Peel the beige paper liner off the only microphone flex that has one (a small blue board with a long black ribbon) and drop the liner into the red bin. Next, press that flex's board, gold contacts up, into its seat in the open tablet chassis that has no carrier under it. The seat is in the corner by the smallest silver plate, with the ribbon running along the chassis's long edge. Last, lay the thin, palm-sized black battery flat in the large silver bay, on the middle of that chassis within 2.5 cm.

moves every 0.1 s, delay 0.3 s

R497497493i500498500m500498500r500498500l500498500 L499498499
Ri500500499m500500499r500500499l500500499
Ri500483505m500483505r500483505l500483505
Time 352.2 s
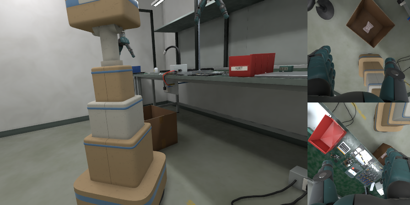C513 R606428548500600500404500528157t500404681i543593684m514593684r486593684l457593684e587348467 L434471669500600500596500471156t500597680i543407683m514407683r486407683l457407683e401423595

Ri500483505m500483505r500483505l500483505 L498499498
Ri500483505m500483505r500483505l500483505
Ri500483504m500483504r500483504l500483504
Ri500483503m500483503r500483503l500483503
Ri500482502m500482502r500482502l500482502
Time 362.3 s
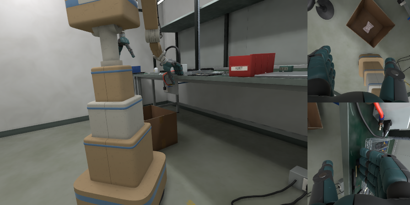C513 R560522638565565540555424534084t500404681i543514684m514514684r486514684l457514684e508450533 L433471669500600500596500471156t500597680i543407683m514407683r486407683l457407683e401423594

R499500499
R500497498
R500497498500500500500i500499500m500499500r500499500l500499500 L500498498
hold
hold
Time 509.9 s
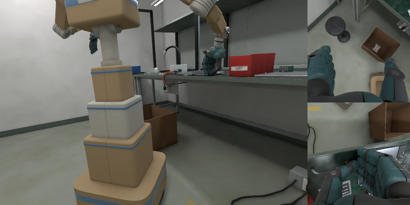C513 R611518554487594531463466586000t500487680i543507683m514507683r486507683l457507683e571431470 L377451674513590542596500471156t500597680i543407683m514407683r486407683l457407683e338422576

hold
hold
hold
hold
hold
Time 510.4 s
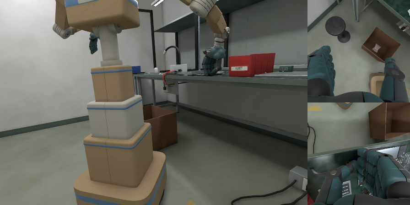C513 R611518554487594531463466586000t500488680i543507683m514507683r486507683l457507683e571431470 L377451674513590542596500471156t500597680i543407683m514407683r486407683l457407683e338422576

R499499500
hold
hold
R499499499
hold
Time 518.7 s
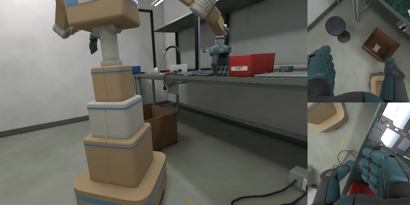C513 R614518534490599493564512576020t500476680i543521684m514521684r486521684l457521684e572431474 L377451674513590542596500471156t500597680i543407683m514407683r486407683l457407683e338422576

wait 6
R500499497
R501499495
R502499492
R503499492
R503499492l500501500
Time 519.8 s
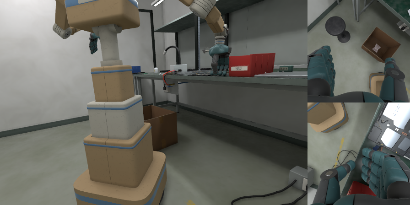C513 R614518534490599493564512576019t500476680i543521683m514521683r486521683l457521683e572431474 L377451674513590542596500471156t500597680i543407683m514407683r486407683l457407683e338422576

R503499492
R502499493
R501499495
hold
hold
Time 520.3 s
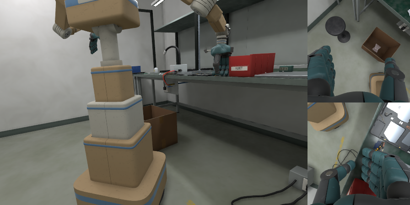C513 R615518531490599493564512576019t500476680i543521683m514521683r486521683l457521683e573430472 L377451674513590542596500471156t500597680i543407683m514407683r486407683l457407683e338422576

hold
R496494502t500494500i500506500m500506500r500506500l500507500
R493490505500499500500t500489500i500511500m500511500r500511500l500514500
R493489505502494500500t500484500i500516500m500516500r500516500l500517500
R492492504503489499500t500484500i500515500m500515500r500515500l500515500
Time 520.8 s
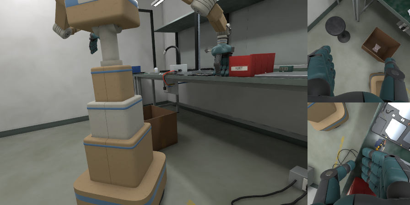C513 R616518529490599492564512576019t500476680i543521683m514521683r486521683l457521683e573429471 L377451674513590542596500471156t500597680i543407683m514407683r486407683l457407683e338422576

R492495503504485499500t500488500
R492497502504483499500
R493497501505482499500
R492497501505482499500
R492498502504482499500
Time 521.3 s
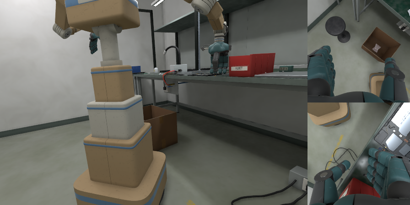C513 R612515532492600495552508585054t500460681i543539684m514539684r486539684l457539684e573429468 L377451674513590542596500471156t500597680i543407683m514407683r486407683l457407683e338422576

R492498502504482499500
R492498502505483499500t500499500
R492498502505483499500
R492499501504482499500
R493499502504482499500
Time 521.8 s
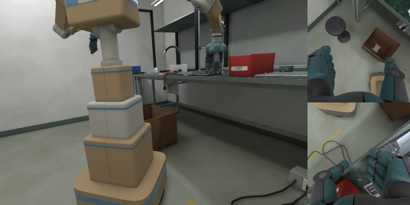C513 R608515533495600502516499599059t500456680i543541684m514541684r486541684l457541684e572428462 L377451674513590542596500471156t500597680i543407683m514407683r486407683l457407683e338422576

R493501504505482500500
R494503506505482500500
R495505506504483500500
R496506507504484501500
R497503504502490501500
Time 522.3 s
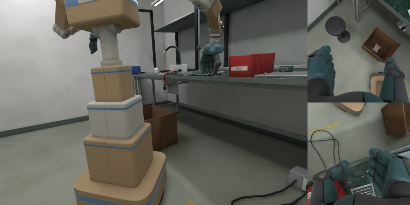C513 R604516535494599509481490598059t500456680i543541684m514541684r486541684l457541684e571428458 L377451674513590542596500471156t500597680i543407683m514407683r486407683l457407683e338422576

hold
hold
hold
R499499499
R499501499
R499502500
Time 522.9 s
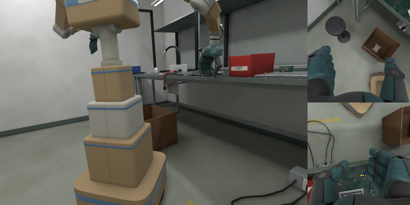C513 R603518537491599511463486592059t500456680i543541684m514541684r486541684l457541684e570430460 L377451674513590542596500471156t500597680i543407683m514407683r486407683l457407683e338422576

R500501500
R500501499
R499502499
R499502499
R500501499
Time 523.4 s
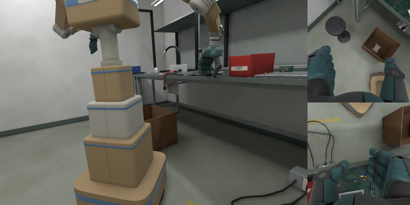C513 R603519538491599511463486592059t500456680i543541684m514541684r486541684l457541684e569431461 L377451674513590542596500471156t500597680i543407683m514407683r486407683l457407683e338422576

R499500499
R499498499
hold
hold
hold
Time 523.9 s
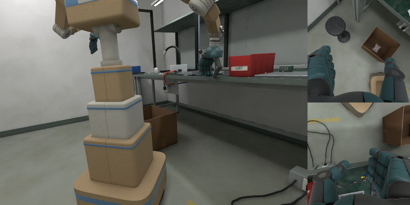C513 R603521537491599511463486592059t500456680i543541683m514541683r486541683l457541683e569431461 L377451674513590542596500471156t500597680i543407683m514407683r486407683l457407683e338422576

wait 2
R499499500
hold
R501499498
R503499496
R505499494
R506499494
R506499494
R505499494
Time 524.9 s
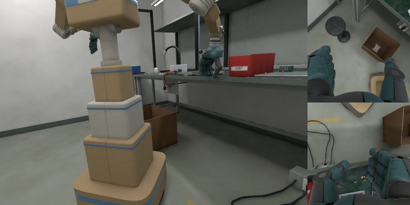C513 R603521537491599511463486592059t500456680i543541683m514541683r486541683l457541683e569431461 L377451674513590542596500471156t500597680i543407683m514407683r486407683l457407683e338422576

R503499496
hold
R501499499t500499500
Rl500501500
R501498499t500502500i500497500m500497500r500497500l500498500
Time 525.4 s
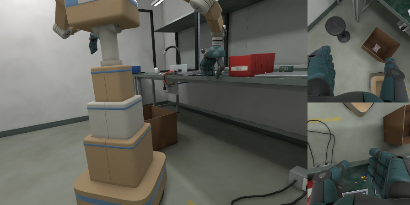C513 R606521535491599511463486592059t500456680i543541683m514541683r486541683l457541683e570430460 L377451674513590542596500471156t500597680i543407683m514407683r486407683l457407683e338422576

R500494500t500508500i500492500m500492500r500492500l500492500
R500489501500499499500t500512500i500488500m500488500r500488500l500488500
R501487505499498499500t500512500i500488500m500488500r500488500l500488500
R503489509498497498500t500512500i500488500m500488500r500488500l500488500
R508491515495494496500t500505500i500498500m500498500r500498500l500498500
R511493520493491494500t500503499i500499500m500499500r500499500l500499500
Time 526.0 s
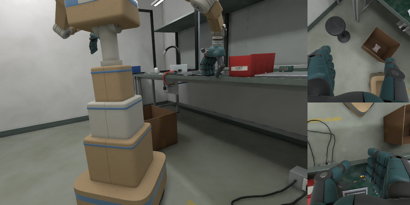C513 R607519535492599511463486592048t500461680i543534683m514534683r486534683l457534683e571429460 L377451674513590542596500471156t500597680i543407683m514407683r486407683l457407683e338422576

R512494520493492494500t500502500i500498500m500498500r500498500l500498500
R511496516494494495500t500505500i500495500m500495500r500495500l500495500
R509499511497496497500i500495500m500495500r500495500l500495500
R508500506t500505500
R504499503t500502500i500499500m500499500r500499500l500499500 L499498498
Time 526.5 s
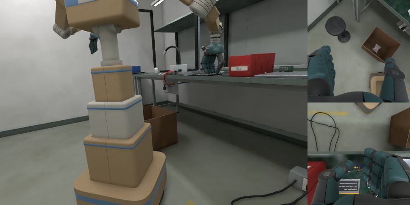C513 R612515543499600501452498588030t500470680i543526683m514526683r486526683l457526683e571432472 L377451675513590542596500471156t500597680i543407683m514407683r486407683l457407683e338422576

Rt500502500i500499500m500499500r500499500l500499500
hold
Rt500502500i500499500m500499500r500499500l500499500
R499499499t500501500
R499502496500496500500
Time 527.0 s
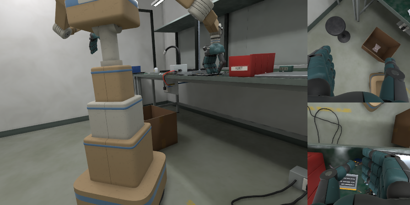C513 R615515547501600499449502586020t500475680i543521683m514521683r486521683l457521683e571433479 L377451674513590542596500471156t500597680i543407683m514407683r486407683l457407683e338422576

R499505494500493500500
R500506495500495500500
R500505498
R499503500
R499502500
R499501499
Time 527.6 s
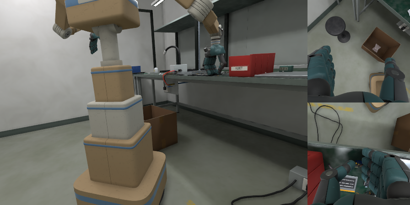C513 R615518546501600499443502582019t500476680i543520683m514520683r486520683l457520683e570434478 L377451674513590542596500471156t500597680i543407683m514407683r486407683l457407683e338422576

R499500499
hold
Ri500501500m500501500r500501500
hold
hold
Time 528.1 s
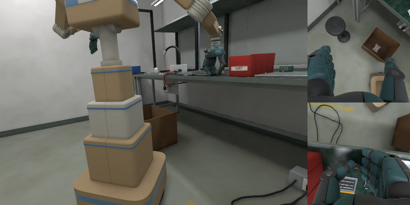C513 R615519546501600499443502582018t500476680i543520683m514520683r486520683l457520683e570435479 L377451674513590542596500471156t500597680i543407683m514407683r486407683l457407683e338422576

Rt500504500i500496500m500496500r500496500l500496500
hold
Rt500504500i500495500m500495500r500495500l500495500
Rt500504500i500495500m500495500r500495500l500495500
Rt500504500i500495500m500495500r500495500l500495500
Rt500505500i500495500m500495500r500495500l500495500
Rt500502500i500495500m500495500r500499500l500495500
Rt500499500i500495500m500495500r500501500l500495500
Rt500502499i500499499m500499499r500499499l500499499
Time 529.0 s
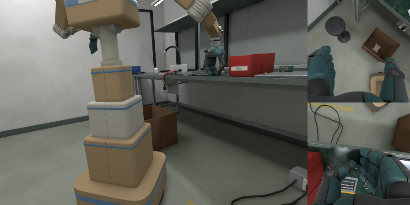C513 R616519546501600498443502582008t500480680i543514683m514514683r486514683l457514683e570435479 L377451674513590542596500471156t500597680i543407683m514407683r486407683l457407683e338422576

Rt500504498
hold
Rt500504499
hold
hold
